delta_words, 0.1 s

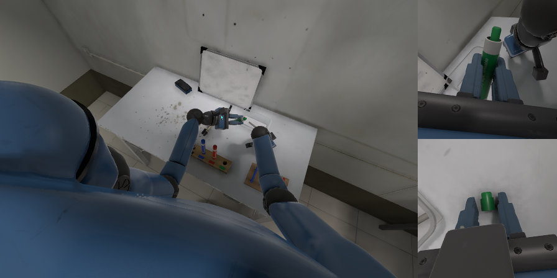R 342 835 435, 51 83 22, 40 0 -92, 31. L 149 664 474, 93 32 16, 0 44 -90, 19. Base. Camera 1603, 0 87 49, 100 0 0

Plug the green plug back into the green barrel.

R up 1 tipleft 1 close 31 L close 19
